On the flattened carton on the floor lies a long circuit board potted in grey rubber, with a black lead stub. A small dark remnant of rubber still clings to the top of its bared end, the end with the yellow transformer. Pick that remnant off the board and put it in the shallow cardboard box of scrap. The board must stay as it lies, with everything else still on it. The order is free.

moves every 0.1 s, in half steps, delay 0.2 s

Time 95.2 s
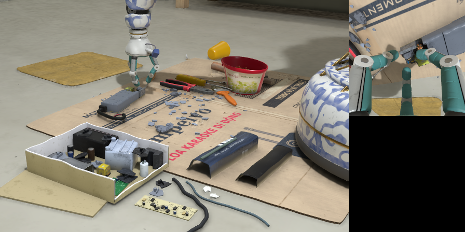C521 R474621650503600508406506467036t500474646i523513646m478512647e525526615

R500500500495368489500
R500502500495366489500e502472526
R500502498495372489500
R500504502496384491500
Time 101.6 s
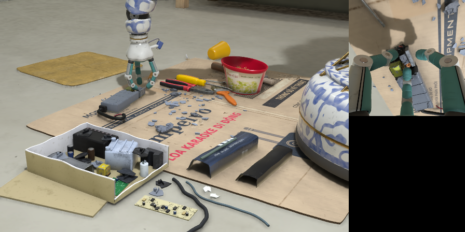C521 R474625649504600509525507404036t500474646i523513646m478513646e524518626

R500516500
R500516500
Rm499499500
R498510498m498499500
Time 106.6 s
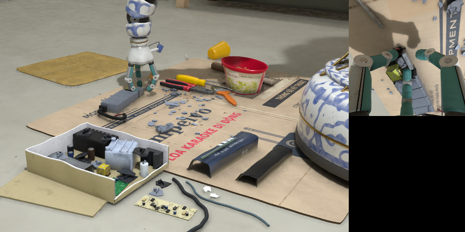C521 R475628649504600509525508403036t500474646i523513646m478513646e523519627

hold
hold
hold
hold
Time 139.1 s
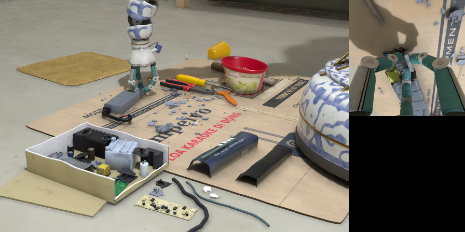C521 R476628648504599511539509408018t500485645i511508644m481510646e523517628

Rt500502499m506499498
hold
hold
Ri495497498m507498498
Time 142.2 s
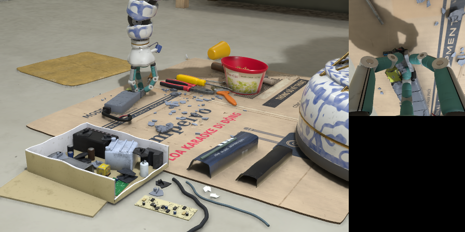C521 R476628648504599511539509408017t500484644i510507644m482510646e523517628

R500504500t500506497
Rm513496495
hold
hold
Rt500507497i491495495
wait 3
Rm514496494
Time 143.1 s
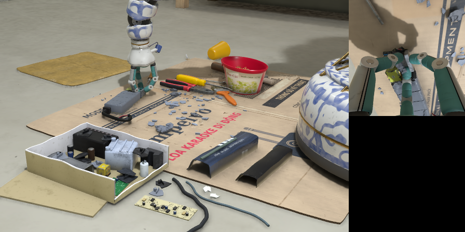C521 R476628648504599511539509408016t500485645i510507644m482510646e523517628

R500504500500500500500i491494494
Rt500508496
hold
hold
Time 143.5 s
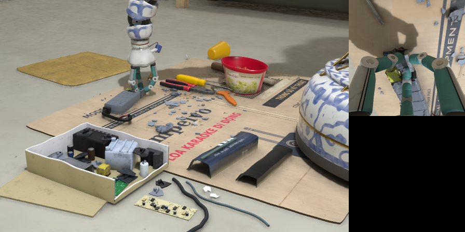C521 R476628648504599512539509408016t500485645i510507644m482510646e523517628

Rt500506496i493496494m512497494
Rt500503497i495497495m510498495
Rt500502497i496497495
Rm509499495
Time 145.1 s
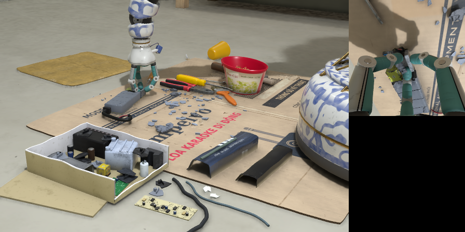C521 R476628648502600506539505408019t500484643i512508643m482511645e524516632

Rt500497501i501500500
Rm502501499
Rm502502500
Rt500498501i501500501m501502500
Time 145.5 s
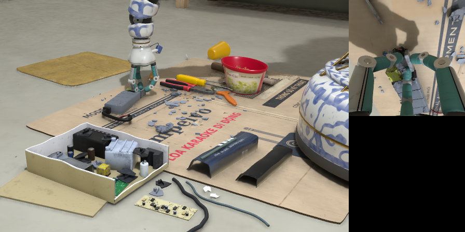C521 R476628648502600506539505408019t500483643i512508643m482511645e524516632

hold
Ri501501500m500502500
hold
hold
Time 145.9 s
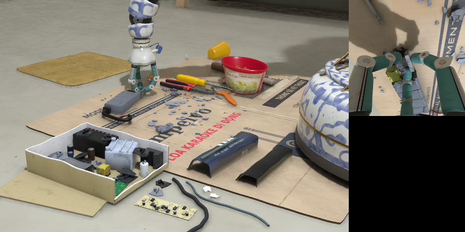C521 R476628649502600506539505408022t500481644i513508644m481512645e524516632

Rm500502500
Rm499501501
hold
hold
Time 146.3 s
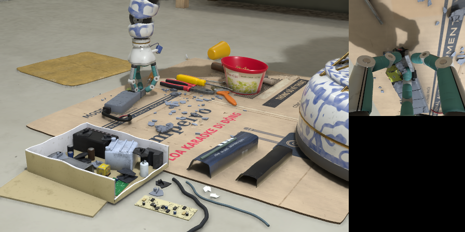C521 R476628649502600506539505408023t500481644i514509644m480512645e524516632

Rt500501500
hold
Rm500501500
hold
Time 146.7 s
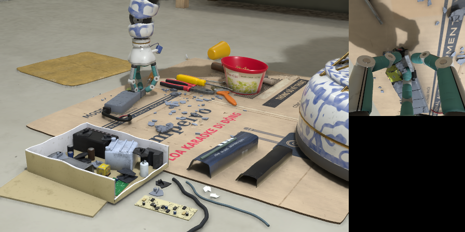C521 R476628648502600506539505408024t500481644i514509644m479512646e524516632

hold
Rm499501500
hold
hold
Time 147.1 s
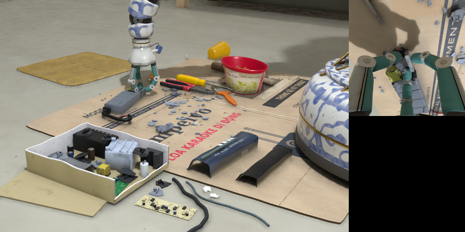C521 R476628649502600506539505408024t500481644i514509644m479513646e524516632

hold
Rm500500501
hold
hold
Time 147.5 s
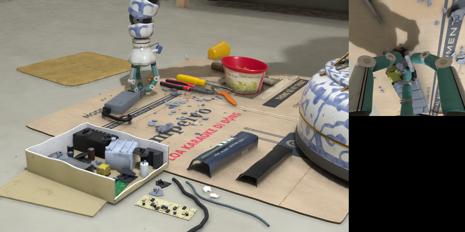C521 R476628649502600506539505408024t500481644i514509644m479513645e524516632

hold
Rm500500499
Rt500501499
Rm500499499
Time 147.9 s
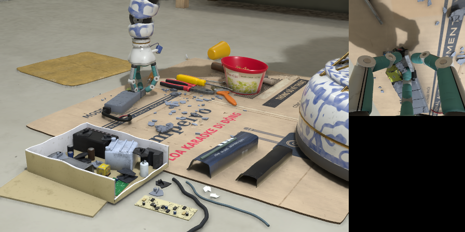C521 R476628648502600506539505408024t500481644i514509644m479513646e524516632

hold
Rt500501500
Rm502499500
hold
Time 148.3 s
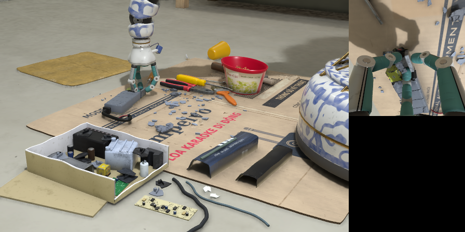C521 R476629648502600506539505408024t500481644i514509644m479512645e524516632

Rm502499500
hold
Rm502499500
hold
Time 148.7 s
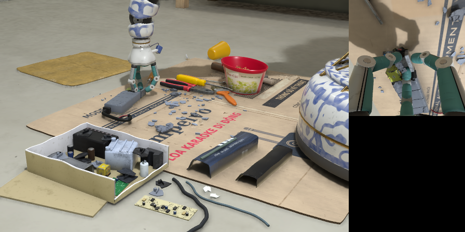C521 R476628648502600506539505408023t500481644i514509644m480511646e524516632

Rm502499500
hold
Rm503499499
hold
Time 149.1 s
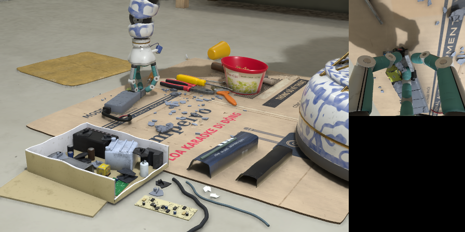C521 R476628648502600506539505408023t500481644i514509644m480511646e524516632

hold
hold
Rt500502500
R500504500m503499499
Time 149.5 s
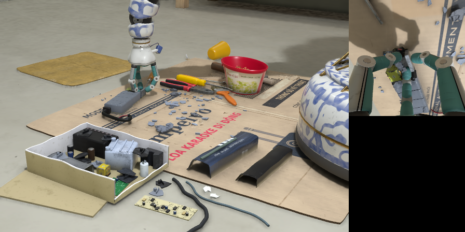C521 R476628648502600506539505408022t500481644i514509644m481511646e524516632

hold
Rt500501499
hold
hold
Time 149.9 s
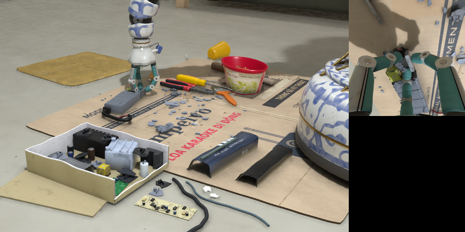C521 R476628648502600506539505408022t500482645i514509644m481511646e524516632

R500504500500496498500t500496500i506503501m500501499
R500504500500494498500t500494501i508504502m498501499
R498502500500492500500t500492502i508504502m497502500
R498502500500492500500t500493502m497502501
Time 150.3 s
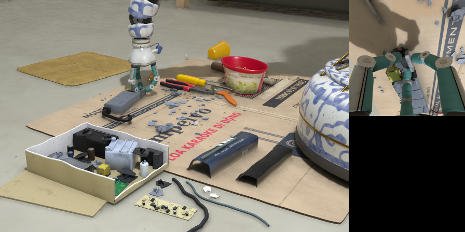C521 R476629648502600506539505408023t500481644i514510644m481511646e524516632

Rt500497501i503501501m497502501
Rt500499501m497502501
Rm497503501
hold
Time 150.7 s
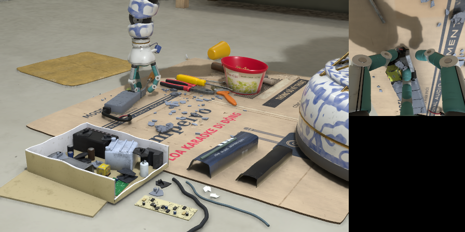C521 R475628649502600506543505410036t500473646i522513646m478512646e523515633

hold
Rm497503502
Rm496503502
R500504500
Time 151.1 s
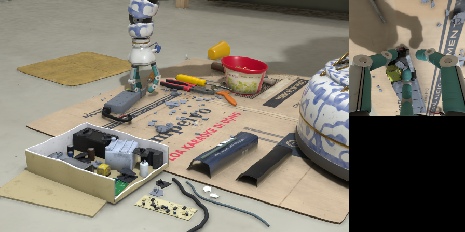C521 R475628649502600506543505410037t500473647i523513646m478513646e523515633

Ri501500500m496503501
hold
Rm496503501
hold
Rm496503501
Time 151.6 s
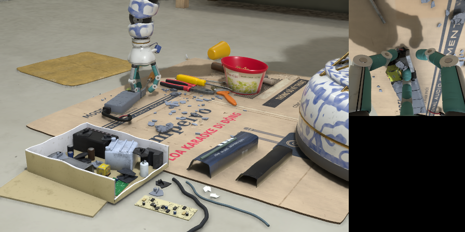C521 R476628649502600506543505410038t500473647i523513646m477513647e523515633

hold
hold
R500504498
Rm496504501
hold
hold
Rm496504500
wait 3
Rm495504501
hold
Rm495504502
hold
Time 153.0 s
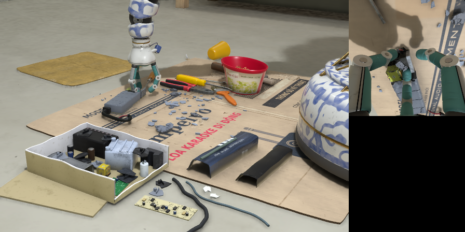C521 R476628649502600506543505410038t500473647i523513646m477514646e523515633

hold
Rm496503501
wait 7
Rm497503501
hold
hold
Rm497502501
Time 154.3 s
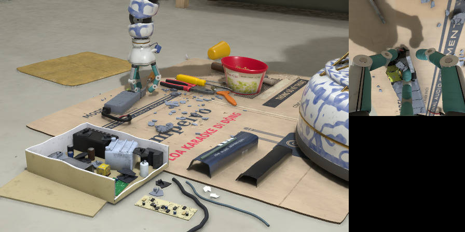C521 R476628649502600506543505410038t500473647i523513646m476514647e523515633

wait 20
R500502498500498500500
R498500498500496500500m498502500
R496500499496490501500
R496500501494486501500
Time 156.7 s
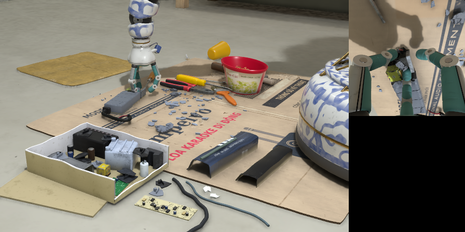C521 R476628649502600506544505410038t500473647i523513646m476514647e523515633

R494502501492482502500
R494502501492480502500
R494502499494482501500
R496502499494486501500m499501501
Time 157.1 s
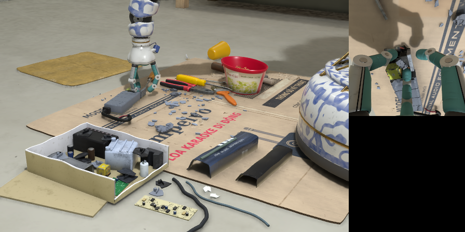C521 R475628648501600503551502414039t500473647i523513646m475514646e522513636

hold
hold
hold
Rm500499500
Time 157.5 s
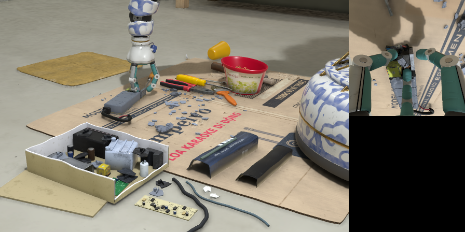C521 R474628648500600500557500418039t500473647i523513646m475515647e522513638

hold
Rm501500500
Rm501500500
hold
R498502500
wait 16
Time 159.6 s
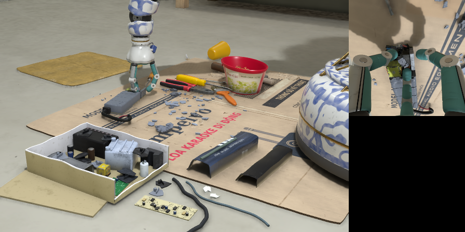C521 R474628648500600500557500418039t500473647i523513646m476514647e521513638

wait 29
Rt500503500m501499500
Rt500507501m504497501
hold
Rt500508500m505497500
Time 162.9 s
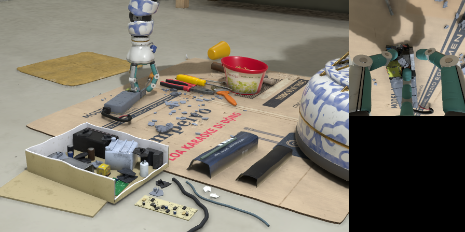C521 R474628648500600500557500418038t500473647i523513646m476514647e521513638

Rt500506499m506497499
Rm507496499
Rt500506498
Rt500509498m506495499
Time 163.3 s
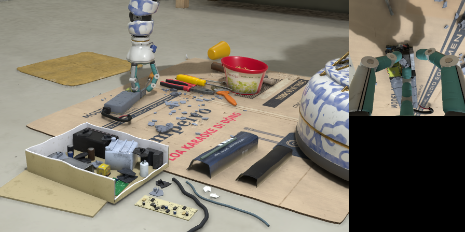C521 R474628648500600500557500418029t500482647i523513646m481512648e521513638

Rt500511497m507493498
Rt500512496m508491496
Rt500512495m507489496
Rt500511494
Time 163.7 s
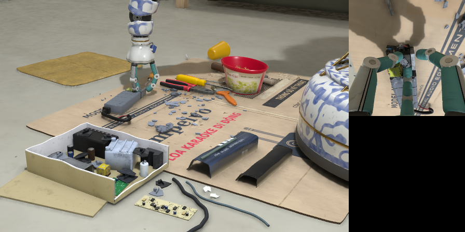C521 R474628648500600500557500418027t500484648i523513646m482512649e521513638

hold
hold
hold
hold
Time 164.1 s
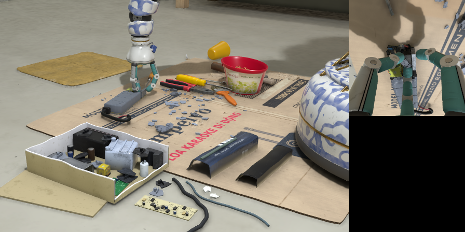C521 R474628648500600500557500418026t500486646i523513646m482513649e521513638

hold
hold
hold
hold
hold
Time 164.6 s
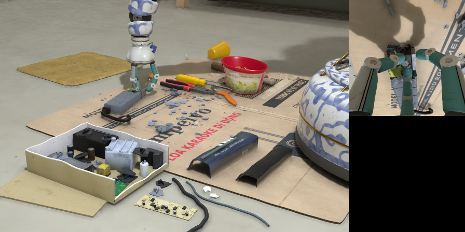C521 R474628648500600500557500418026t500487646i523513646m481513650e521513638

hold
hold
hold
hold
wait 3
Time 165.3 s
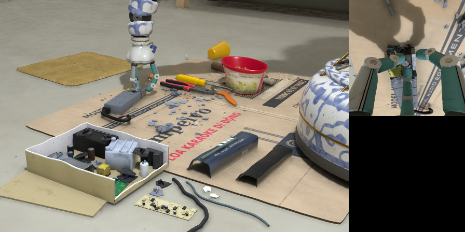C521 R474628648500600500557500418026t500487646i523513646m481513650e521513638

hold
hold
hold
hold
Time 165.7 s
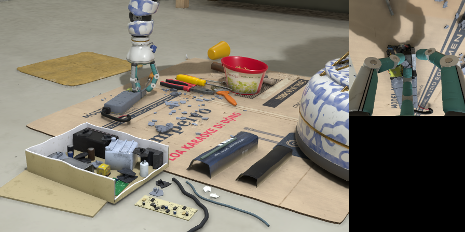C521 R474628648500600500557500418026t500487646i523513646m481513650e521513638

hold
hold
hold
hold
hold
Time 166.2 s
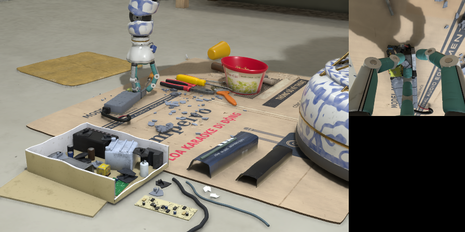C521 R474628648500600500557500418026t500487646i523513646m481513650e521513638

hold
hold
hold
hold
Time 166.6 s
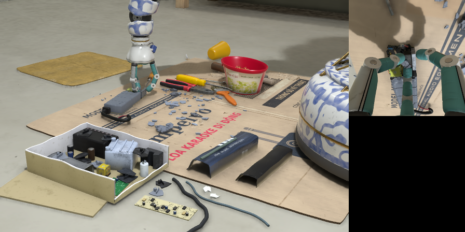C521 R474628648500600500557500418026t500487646i523513646m481513650e521513638

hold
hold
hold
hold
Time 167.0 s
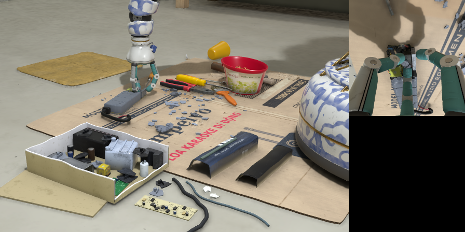C521 R474628648500600500557500418026t500487646i523513646m481513650e521513638

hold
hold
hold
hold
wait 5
